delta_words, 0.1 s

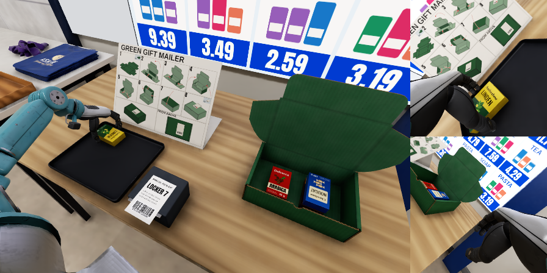R 494 398 42, 6 94 34, 15 -34 93, 42, tips 15 18 124, 21 75 126, 4 75 125. L -359 510 538, 0 100 0, -56 0 -83, 76, tips 15 -2 125, 21 -92 125, 4 -93 126. Base. Head 34 45. Camera 542, 0 70 71, 100 0 0

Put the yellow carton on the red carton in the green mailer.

R close 1t500500500i500500499 L down 1 close 1t500499500i500501500m500501500
